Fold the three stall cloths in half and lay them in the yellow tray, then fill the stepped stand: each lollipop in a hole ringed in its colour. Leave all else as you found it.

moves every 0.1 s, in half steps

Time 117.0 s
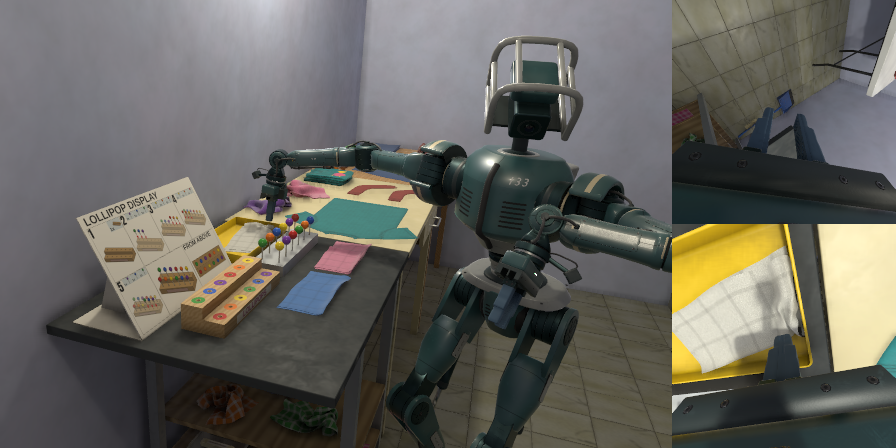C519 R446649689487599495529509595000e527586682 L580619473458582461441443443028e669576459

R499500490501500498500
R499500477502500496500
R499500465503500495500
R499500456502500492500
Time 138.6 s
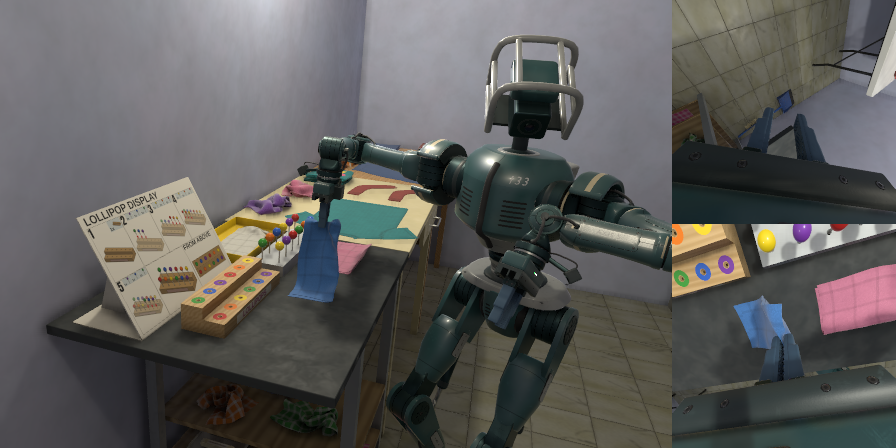C519 R494619601494600497529504596003e517578674 L580619473458582461441443443028e669576459

R489438499506500501500e477498476
R486438501505500503500
R484440505505500503500
R483440507504500502500
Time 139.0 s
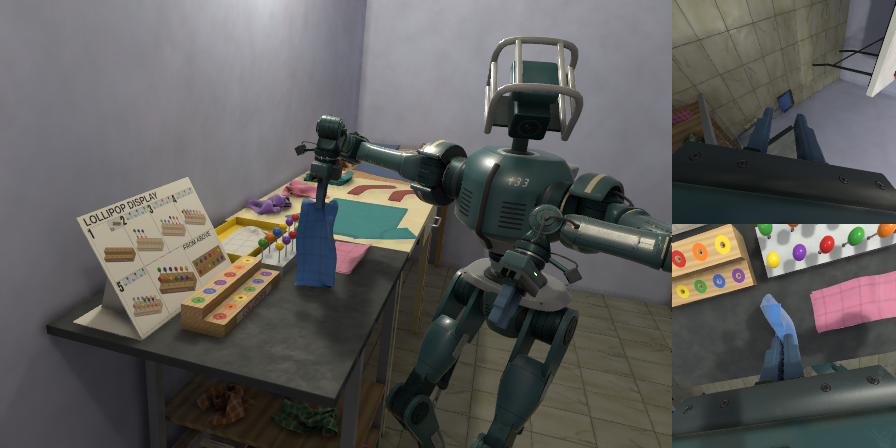C519 R491605601492600501529501596003e512577669 L580619473458582461441443443028e669576459

R481440510503500504500
R477442513504500505500
R475444516e498468492
R473444517502500505500e502474501 Le500500500
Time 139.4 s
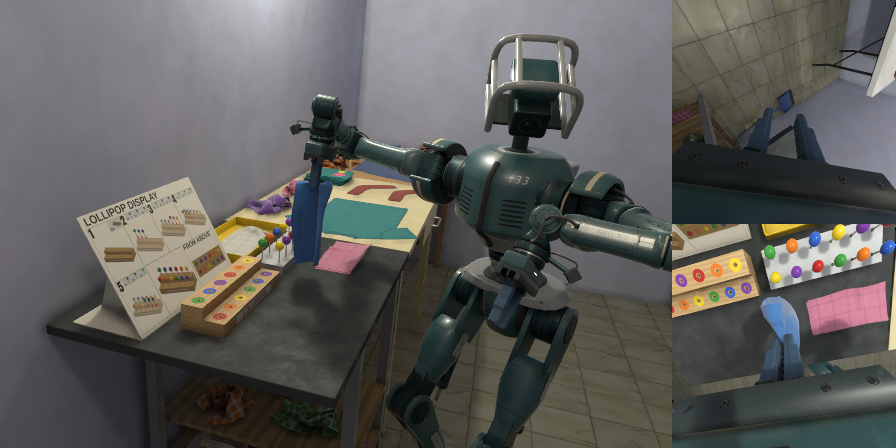C519 R486592604490599503529500596003e510573666 L580619473458582461441443443028e669575459

R472446519502500505500e515446506
R467432523503500506500e516440504
R464418528502502508500e519428503
R468430530e522442510
